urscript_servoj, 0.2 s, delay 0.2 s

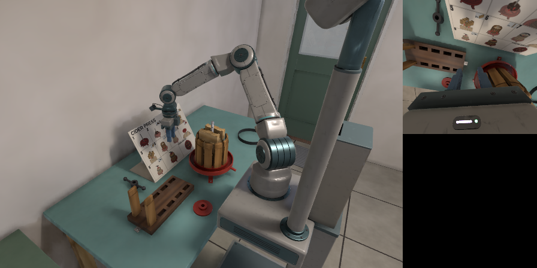R joints 44 45 58 103 -45 58 14, 566 -33 257, 0 0 -100, 30 -95 0, 36. Torso joints 596. Base. Camera -82 738 894, 45 -72 -53, -85 -53 1
servoj([0.7660, 0.7864, 1.0058, 1.7919, -0.7815, 1.0192, 0.2507])
rq_move(171)
set_torso([0.596])
set_base([0.000, 0.000, 0.0000])

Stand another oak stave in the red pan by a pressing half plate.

servoj([0.4983, 0.7101, 0.8683, 1.8235, -0.6724, 0.9338, 0.9790])
set_base([0.000, 0.000, -0.0002])
